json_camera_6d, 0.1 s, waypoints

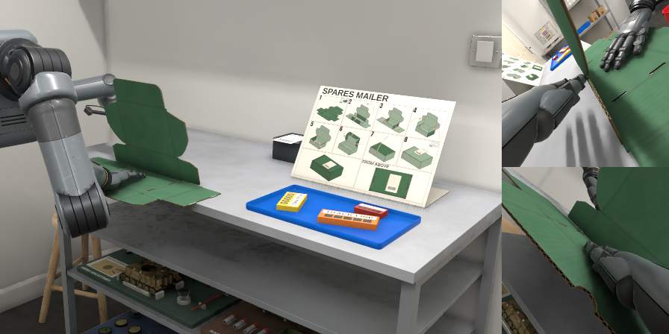R -378 99 1644, 13 78 61, 29 -62 73, 28, tips 58 103 74, 33 143 96, 6 153 101, -22 144 97. L -388 -41 1864, 9 98 18, -76 -5 65, 28, tips 60 -103 74, 33 -143 97, 6 -153 102, -22 -144 96. Base. Camera 1307, 2 -96 -28
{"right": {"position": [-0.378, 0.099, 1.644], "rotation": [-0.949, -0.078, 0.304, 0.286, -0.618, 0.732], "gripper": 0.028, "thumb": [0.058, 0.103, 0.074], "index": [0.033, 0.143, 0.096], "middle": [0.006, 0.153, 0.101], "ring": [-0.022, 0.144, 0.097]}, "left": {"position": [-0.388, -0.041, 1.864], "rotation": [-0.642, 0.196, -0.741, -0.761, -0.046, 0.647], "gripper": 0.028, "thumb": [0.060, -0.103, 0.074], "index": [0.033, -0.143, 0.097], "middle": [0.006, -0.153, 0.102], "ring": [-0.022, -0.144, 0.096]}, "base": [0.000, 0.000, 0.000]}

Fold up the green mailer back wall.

{"right": {"position": [-0.379, 0.113, 1.645], "rotation": [-0.948, -0.070, 0.309, 0.290, -0.582, 0.760], "gripper": 0.013, "thumb": [0.057, 0.103, 0.074], "index": [0.031, 0.131, 0.107], "middle": [0.006, 0.142, 0.112], "ring": [-0.022, 0.142, 0.099]}, "left": {"position": [-0.396, -0.042, 1.910], "rotation": [-0.637, 0.199, -0.745, -0.766, -0.048, 0.641], "gripper": 0.028, "thumb": [0.056, -0.103, 0.075], "index": [0.033, -0.143, 0.097], "middle": [0.006, -0.153, 0.102], "ring": [-0.022, -0.143, 0.097]}, "base": [0.000, 0.000, 0.000]}
